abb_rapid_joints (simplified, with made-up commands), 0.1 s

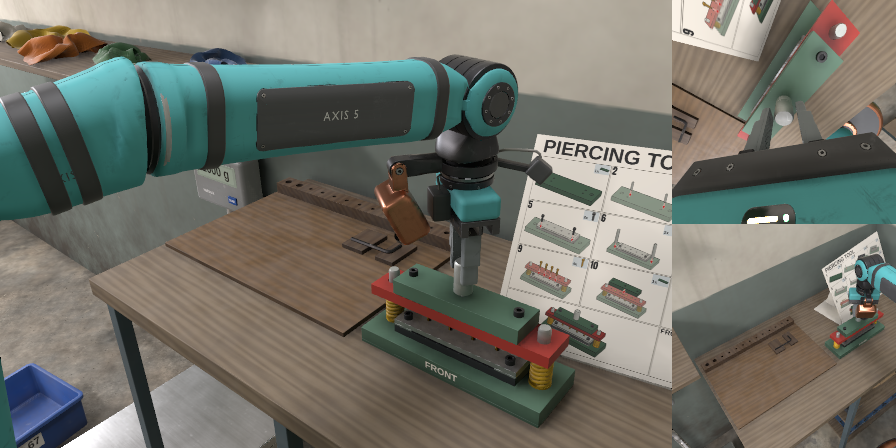R joints 33 1 97 0 81 -154, 573 -335 155, 1 0 -100, -86 -52 -1, 33. Base. Camera -111 -486 572, 81 39 -45, 40 -91 -6
MoveAbsJ [33.3,1.3,96.8,0.3,81.5,-154.3], v10, fine, tool0;
g_MoveTo 33.0;
Set_base [0.0,0.0,0.0];

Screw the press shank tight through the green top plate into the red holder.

MoveAbsJ [33.3,1.4,96.7,0.3,81.6,-167.2], v10, fine, tool0;
Set_base [0.2,0.0,0.0];
